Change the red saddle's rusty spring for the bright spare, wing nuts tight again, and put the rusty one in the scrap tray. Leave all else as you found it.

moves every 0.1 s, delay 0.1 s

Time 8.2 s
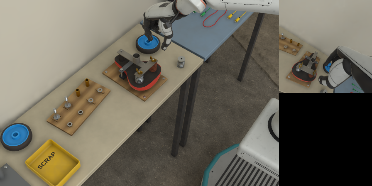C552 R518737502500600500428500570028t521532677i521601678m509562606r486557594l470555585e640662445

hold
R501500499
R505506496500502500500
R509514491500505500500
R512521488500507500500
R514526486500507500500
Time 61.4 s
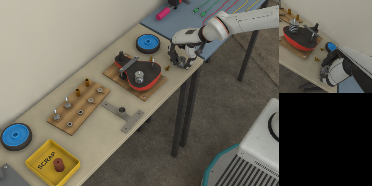C552 R545780515500600500423500564027t522541677i534588678m509591678r486557594l470556585e643662445

Rt500504499i499497499m500498499
Rt501511497i499495498m500496498r500501497l500500497
R500498500t502518494i498493497m500493496r500500496l501500496
R500492500t502519494i498491497m500491496r500500496l501501496
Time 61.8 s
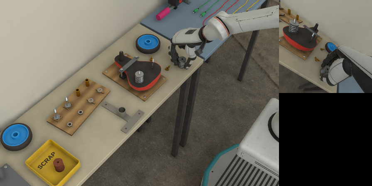C552 R545780515500600500423500564023t521542677i534585678m509589678r486557593l470556584e643662445

R500484500t501519495i498490497m499490496r500500496l501501496
R500476500r500500496
R500469500r500501496l501501497
R500461500r500501496l500501497
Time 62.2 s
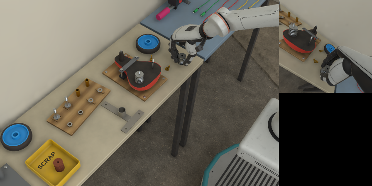C552 R545774515500600500423500564021t522544676i534584678m508589678r486557588l470557579e646662443

R499455499
R492454495r500501496l500501497
R485458491
R475469486r499501497l500501497
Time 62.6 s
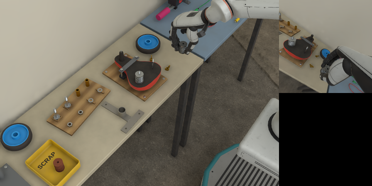C552 R544756515500600500423499564021t522544677i534584678m508589678r486558583l469558575e651662438

R466478482
R461489479r499502498l500501499
R460496477
R463503478
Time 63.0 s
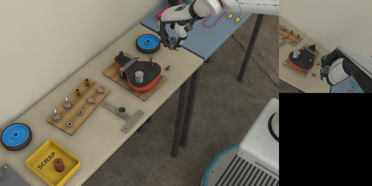C552 R530746507500600500423500564021t521544677i534584678m508589678r486559580l469559572e647662442

R468506481
R478508487
R488509493
R496506498
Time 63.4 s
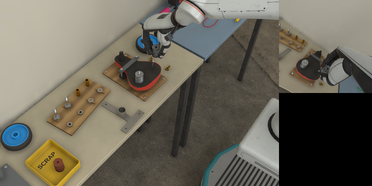C552 R516748499501600500423501564021t521544677i534584678m508589678r485560580l469560572e638663445

R500502500
hold
R501499500
hold
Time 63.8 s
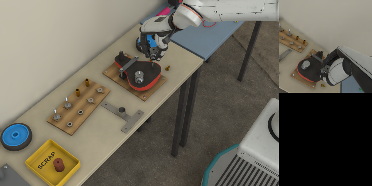C552 R514750498500600500423500564021t521544677i534584678m508589678r485560580l469560572e637663446

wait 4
R502499500
hold
hold
hold
R500500501
R499501501
